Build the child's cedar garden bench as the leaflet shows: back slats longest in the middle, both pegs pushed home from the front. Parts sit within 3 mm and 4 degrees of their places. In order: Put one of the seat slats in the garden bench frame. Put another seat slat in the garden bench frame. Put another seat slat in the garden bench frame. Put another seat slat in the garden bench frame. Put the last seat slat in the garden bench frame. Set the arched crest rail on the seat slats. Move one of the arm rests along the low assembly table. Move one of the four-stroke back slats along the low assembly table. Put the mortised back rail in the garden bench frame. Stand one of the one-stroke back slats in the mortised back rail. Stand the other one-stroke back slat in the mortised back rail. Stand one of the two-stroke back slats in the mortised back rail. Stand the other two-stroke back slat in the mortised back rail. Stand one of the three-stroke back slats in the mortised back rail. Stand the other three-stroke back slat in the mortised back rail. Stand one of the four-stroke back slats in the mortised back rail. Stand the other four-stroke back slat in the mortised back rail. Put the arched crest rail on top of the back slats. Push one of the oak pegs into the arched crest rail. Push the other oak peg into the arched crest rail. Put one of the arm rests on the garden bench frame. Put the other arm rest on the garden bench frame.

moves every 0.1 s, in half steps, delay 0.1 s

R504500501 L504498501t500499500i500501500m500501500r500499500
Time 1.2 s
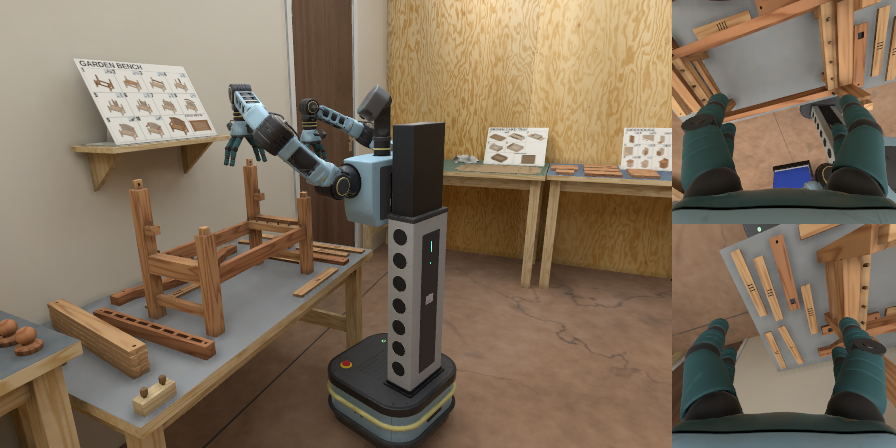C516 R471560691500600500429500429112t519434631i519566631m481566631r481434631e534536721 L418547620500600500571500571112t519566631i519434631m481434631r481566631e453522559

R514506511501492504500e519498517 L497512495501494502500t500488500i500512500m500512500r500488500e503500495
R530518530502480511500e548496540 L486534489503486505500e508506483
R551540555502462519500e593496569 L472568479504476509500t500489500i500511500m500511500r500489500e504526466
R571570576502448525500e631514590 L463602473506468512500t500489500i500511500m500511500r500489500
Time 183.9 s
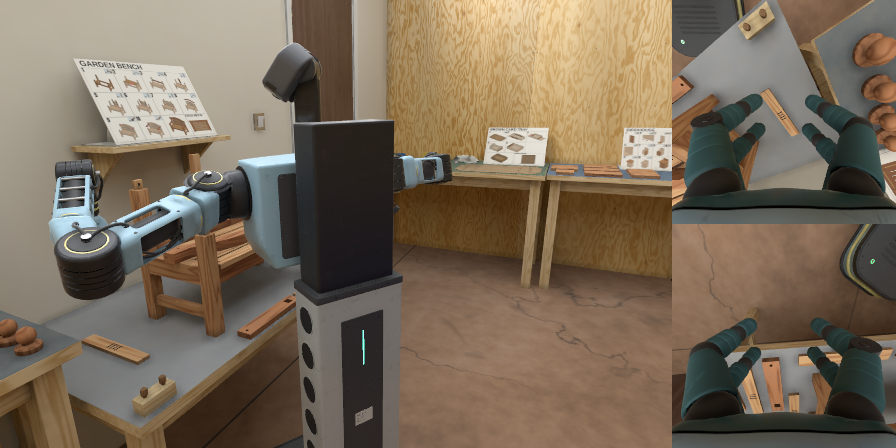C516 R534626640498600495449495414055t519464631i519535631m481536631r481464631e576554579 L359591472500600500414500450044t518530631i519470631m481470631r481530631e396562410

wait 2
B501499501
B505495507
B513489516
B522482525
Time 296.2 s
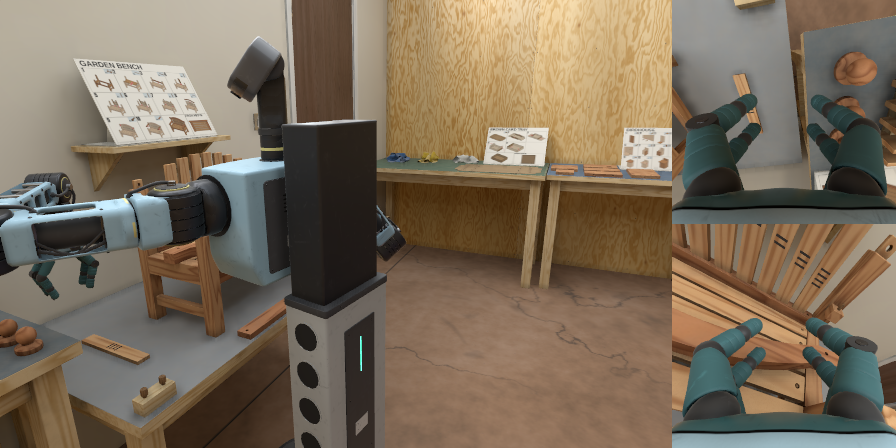C516 R445588624415533540522453585044t519470631i519530631m481530631r481470631e535601547 L345598470501600498439499420055t518535630i519464631m481464631r481535631e365548397

R629552423516462432500 L502638599503492503500
R623538430508462430500 L499638602504490501500
R615518436502462429500 L499630611504484501500
R610502443496464427500 L498624615503482503500
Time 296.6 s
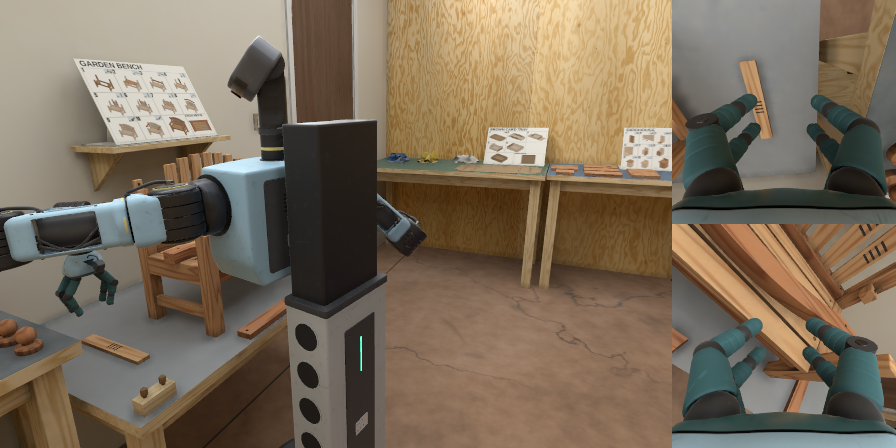C516 R465597612424558530488442581044t519470631i519530631m481530631r481470631e547594537 L345618487501600499442499418055t518535630i519464631m481464631r481535631e358553413

R604488448492464428500 L501616603503482503500
R601478454490466428500 L501608584501484502500
R599472455488468427500 L501596556501488502500
R594468456488468427500 L501578531
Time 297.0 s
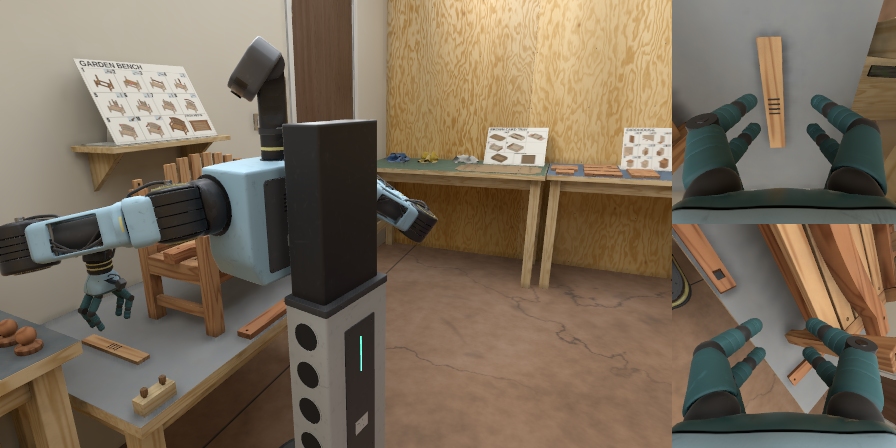C516 R482597604446583516454455576044t519470631i519530631m481530631r481470631e554584540 L344637503501600499450500414055t518535630i519464631m481464631r481535631e357562431

R590466457488470429500 L499552514
R586468458489472432500 L499528504
R574472464489476440500e510446535
R561478469491480451500e511446523 Le498494500
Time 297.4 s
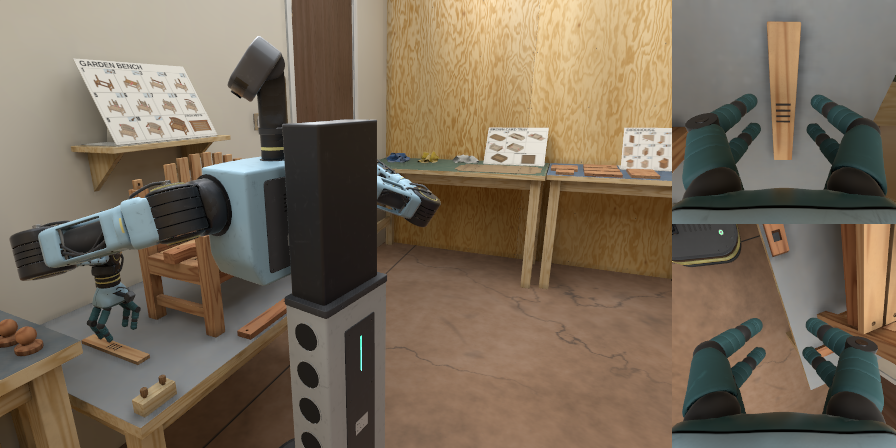C516 R496593597478597505430481569044t519470631i519530631m481530631r481470631e557574546 L345647508501600499453500412055t518535630i519464631m481464631r481535631e358567437

R539484480493486468500
R523490489
hold
hold
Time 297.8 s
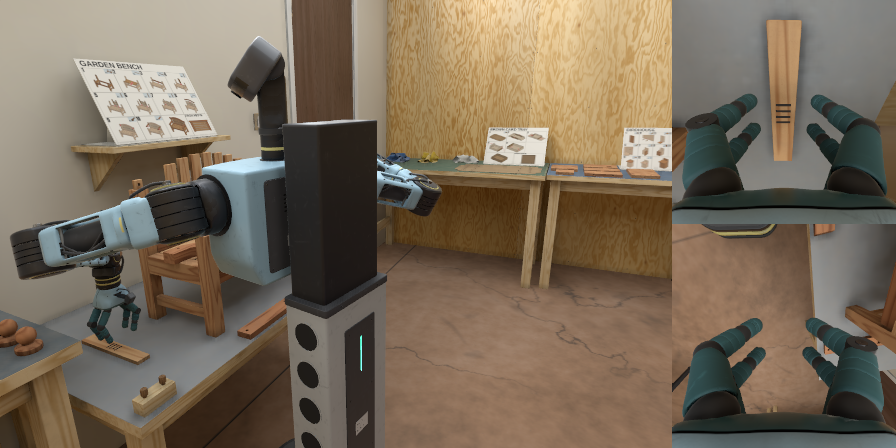C516 R504590594498600500422499563044t519470631i519530631m481530631r481470631e558568549 L344647508500600499453500412055t518535630i519464631m481464631r481535631e358566437

hold
hold
L500524498
L500548498
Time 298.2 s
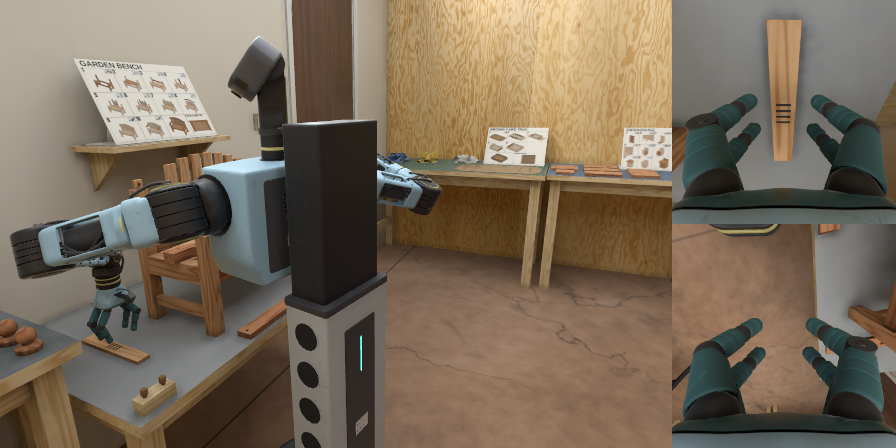C516 R505590593500600500422500562044t519470631i519530631m481530631r481470631e558568549 L344647508500600500453500412055t518535630i519464631m481464631r481535631e358566437

L502564499
L502562499
L502554499
L502544499
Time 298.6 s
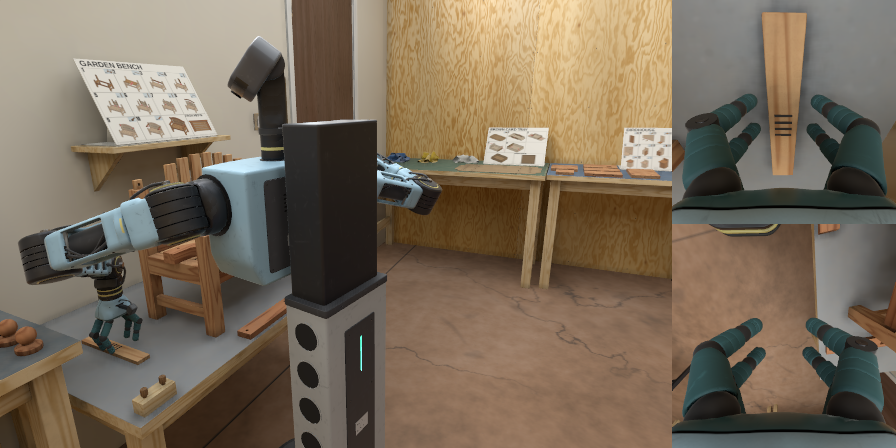C516 R505590594500600500422500562044t519470631i519530631m481530631r481470631e558568549 L344656508500600499453499412055t518535630i519464631m481464631r481535631e359569439

L501530496
hold
L500506498
hold
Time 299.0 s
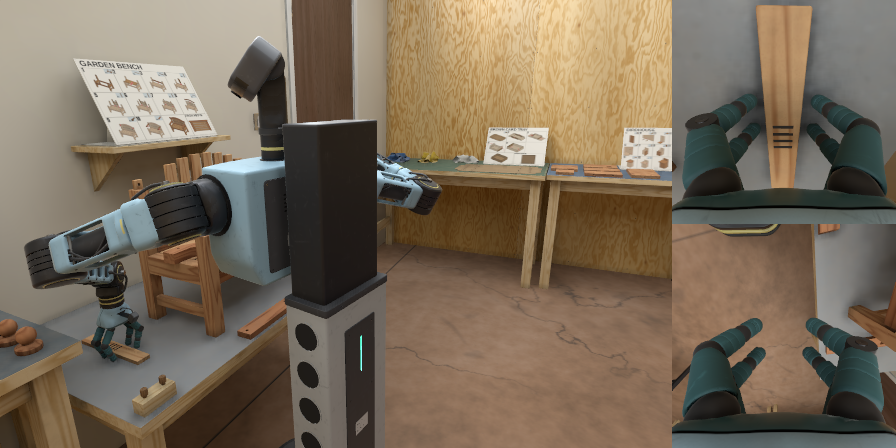C516 R505590593500600500422500562044t519470631i519530631m481530631r481470631e558568549 L345661507500600499453500412055t518535630i519464631m481464631r481535631e360572441

hold
Lt500494500i500506500m500506500r500494500
Lt500488500i500512500m500512500r500488500
Lt500488500i500512500
Lt500489500i500512500m500512500r500489500
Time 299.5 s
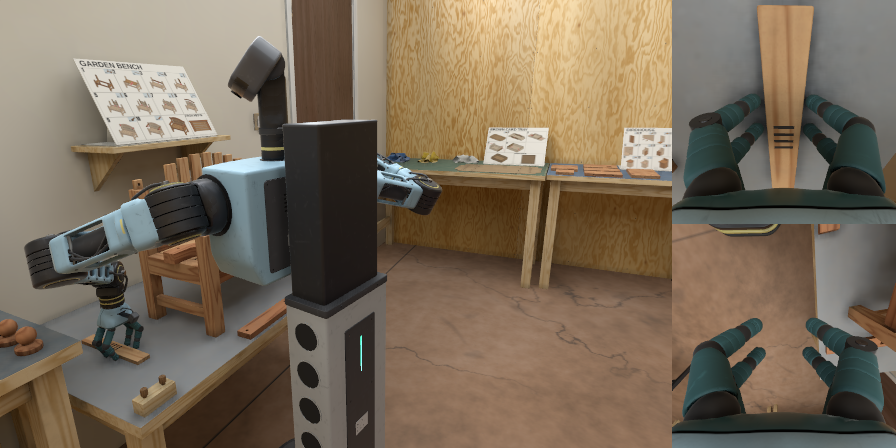C516 R505590594500600500422500562044t519470631i519530631m481530631r481470631e558568549 L345661508500600500453500412041t518528631i519470631m481470631r481529631e360572441

Lt500498500i500506499m500505499r500495499
Lt500490497i500518494m500518495r500484495
Lt500482493i500530488m500529488r500473489
Lt500480492i500532486m500532486r500470487
L500496498i500531487m500531487
L500476498
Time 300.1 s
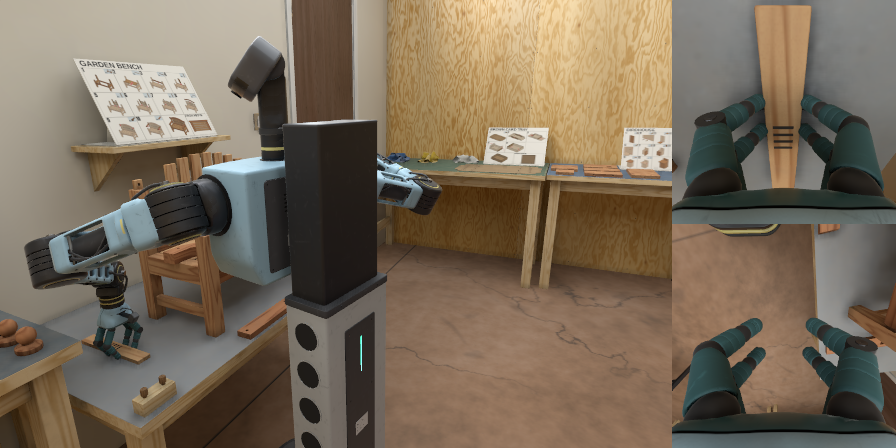C516 R505590594500600500422500562044t519470631i519530631m481530631r481470631e558568549 L345661508500600500453500412034t518524630i519474631m481474631r481524630e360572441

L500452500
L506426508504494493500
L516412518508486483500
L533414534514474468500
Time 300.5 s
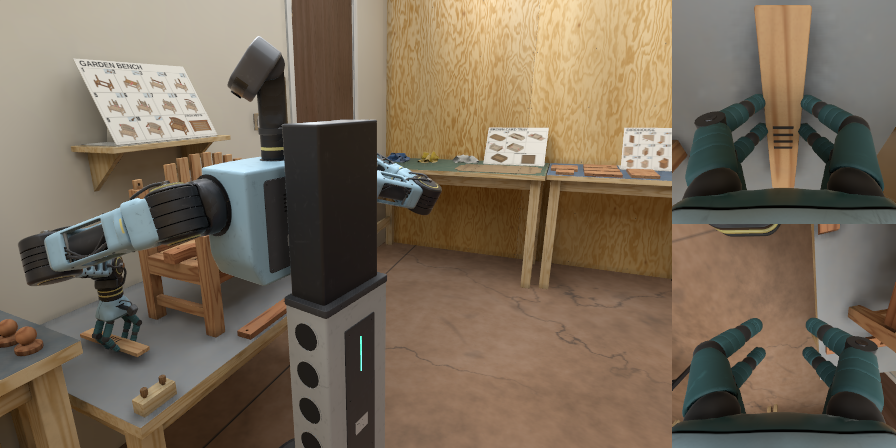C516 R505590593500600500422500562044t519470631i519530631m481530631r481470631e558568549 L345654508501600500454501411034t518524630i519474631m481474631r481524630e359570439

L544424547518464457500
L555438556520458447500
L558448559524454442500
L554448550528452441500
